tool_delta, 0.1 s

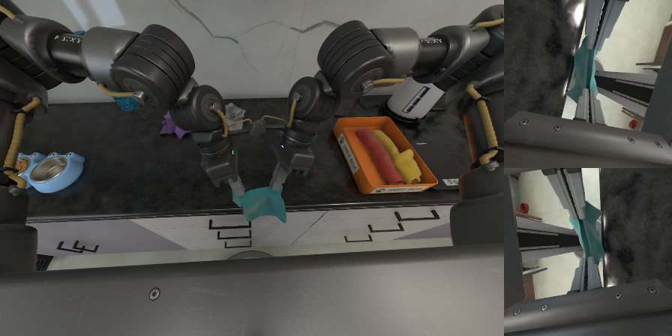R 60 377 204, -27 89 -38, -20 33 92, 3. L -31 376 187, 31 90 -30, 8 -34 -94, 2. Base. Head -3 56. Camera 521, 0 83 56, 100 0 0

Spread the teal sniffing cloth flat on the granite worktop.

R498481513502500507503 L495513510494500504498 B500500500
